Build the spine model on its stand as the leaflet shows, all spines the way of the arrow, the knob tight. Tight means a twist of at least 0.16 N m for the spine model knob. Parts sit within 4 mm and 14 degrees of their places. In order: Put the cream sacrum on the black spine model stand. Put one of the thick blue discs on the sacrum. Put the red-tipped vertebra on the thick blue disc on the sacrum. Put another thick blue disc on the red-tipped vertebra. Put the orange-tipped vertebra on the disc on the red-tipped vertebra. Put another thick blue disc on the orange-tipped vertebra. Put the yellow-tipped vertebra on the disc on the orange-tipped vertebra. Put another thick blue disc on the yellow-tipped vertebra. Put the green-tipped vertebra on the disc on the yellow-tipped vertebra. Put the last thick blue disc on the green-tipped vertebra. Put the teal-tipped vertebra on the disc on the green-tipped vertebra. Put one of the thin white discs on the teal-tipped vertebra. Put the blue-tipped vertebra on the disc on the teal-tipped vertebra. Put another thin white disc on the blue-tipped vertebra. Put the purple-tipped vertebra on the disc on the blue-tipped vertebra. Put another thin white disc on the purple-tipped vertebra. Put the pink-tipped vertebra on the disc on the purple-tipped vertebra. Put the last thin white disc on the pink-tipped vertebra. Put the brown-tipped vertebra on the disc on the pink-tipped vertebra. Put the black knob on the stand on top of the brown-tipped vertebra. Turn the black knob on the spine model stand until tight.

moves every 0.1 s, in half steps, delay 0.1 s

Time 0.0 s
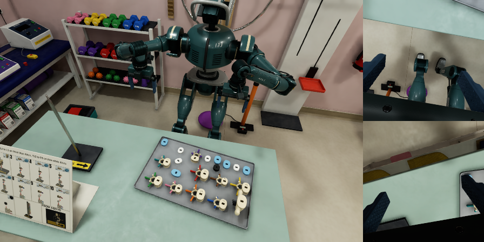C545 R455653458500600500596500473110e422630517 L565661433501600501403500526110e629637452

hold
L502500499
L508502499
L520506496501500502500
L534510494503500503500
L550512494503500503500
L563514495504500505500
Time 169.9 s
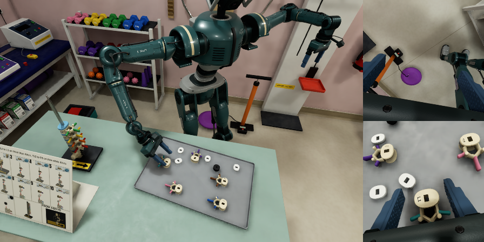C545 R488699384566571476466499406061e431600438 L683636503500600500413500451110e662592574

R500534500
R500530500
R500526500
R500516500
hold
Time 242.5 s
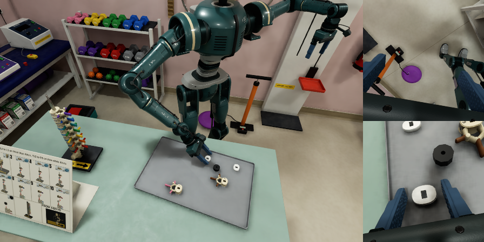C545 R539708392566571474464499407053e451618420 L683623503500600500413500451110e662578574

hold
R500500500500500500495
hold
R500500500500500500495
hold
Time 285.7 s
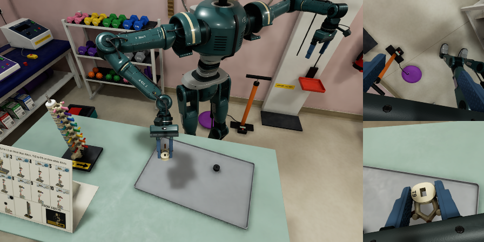C545 R482664365497570429400500504034e430583440 L683623503500600500413500451110e662578574

R400442521503548501500e481468558
R401440522502548499500e486474558
R401438522502550499500e486474558
R402438524504548498500
R402436524504548498500
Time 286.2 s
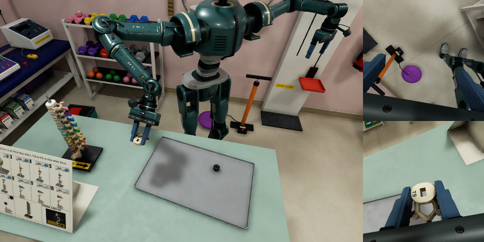C545 R458650371470571436410500543034e427576453 L683623503500600500413500451110e662578574

R402436524502548499500
R404436525502550499500
R405438527502550499500e497494534
R405438527500548500500
R401438529500550500500
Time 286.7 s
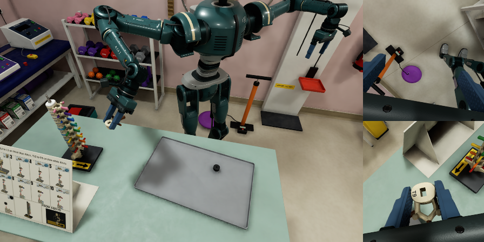C545 R430631379446573459440500580034e426571466 L683623503500600500413500451110e662578574

R402440531501550502500
R402442531501552502500
R402444531501554502500
R405450532499554503500e501500487
R408456530500550504500e500504480
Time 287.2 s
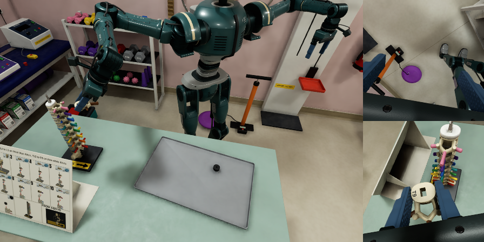C545 R405616387433573489483500599034e427569466 L683623503500600500413500451110e662578574

R422464526500544506500
R439474519500536506500
R458482513500526504500
R473490509501516502500
R487494505
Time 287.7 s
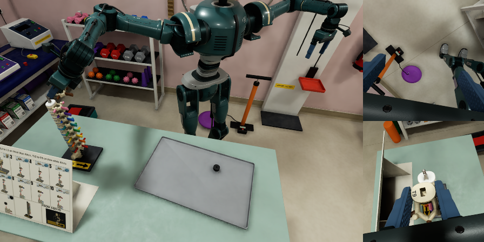C545 R388608393431571512517500599034e427569462 L683623503500600500413500451110e662578574

R494498502501502502500
hold
hold
R483500501
R465500504
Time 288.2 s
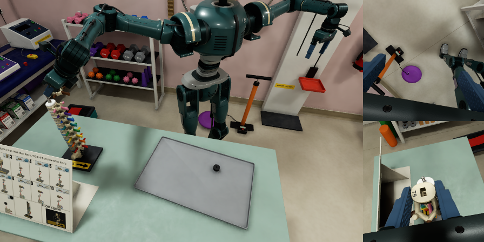C545 R387608394430571513519500598034e427569461 L683623503500600500413500451110e662578574

R457502507
R462506507
R476508504
R492512501
R500514500
